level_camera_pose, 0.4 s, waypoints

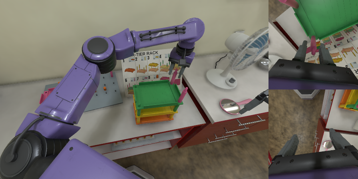R 366 319 132, 0 100 0, -49 0 87, 94. L 208 410 437, 0 100 0, -87 0 50, 38. Base. Head 27 51. Camera 691, 0 78 63, 100 0 0
R591580283500600500451500587094 L552602359500600500413500550038 B500500500 E500500

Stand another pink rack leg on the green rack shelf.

L541587362500600500413500550038
